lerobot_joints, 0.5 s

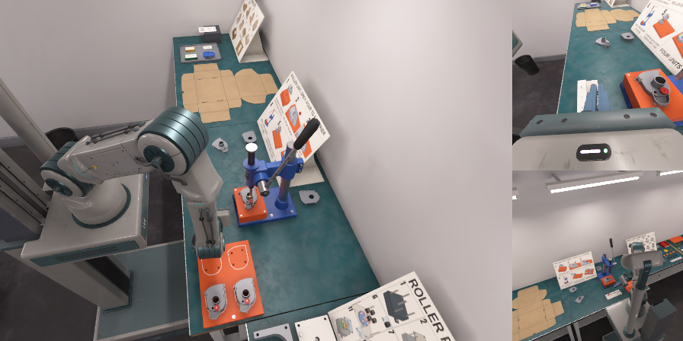R joints 29 53 -5 127 64 67 -4, 382 -6 100, 10 89 -45, 100 -9 3, 2. Torso joints 598. Camera 397 -526 888, 16 62 -77, 98 -22 2
{"j1.pos": 29.4, "j2.pos": 52.5, "j3.pos": -5.0, "j4.pos": 127.4, "j5.pos": 64.4, "j6.pos": 66.9, "j7.pos": -3.5, "grip.pos": 2, "t1.pos": 598.1}

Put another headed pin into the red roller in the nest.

{"j1.pos": 28.5, "j2.pos": 53.5, "j3.pos": -5.7, "j4.pos": 111.6, "j5.pos": 67.3, "j6.pos": 72.9, "j7.pos": 12.8, "grip.pos": 0, "t1.pos": 598.2}
